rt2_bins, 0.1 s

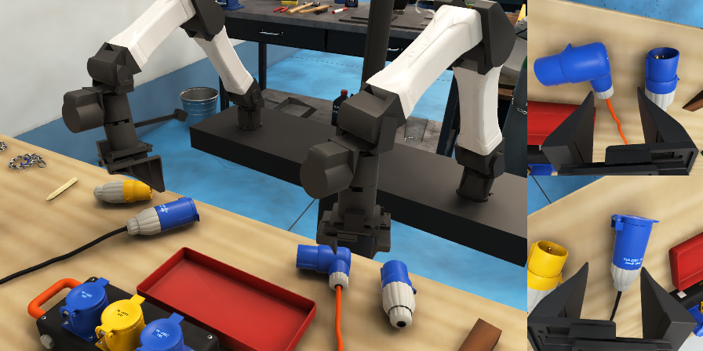R 458 -244 87, 10 27 -96, 37 88 28, 70. L 401 183 77, 13 11 -99, -36 93 5, 58. Camera 979 402 578, -70 -50 -51, -58 81 0

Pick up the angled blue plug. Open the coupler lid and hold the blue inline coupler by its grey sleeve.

0 131 131 127 132 128 124 17 128 121 125 129 125 132 58
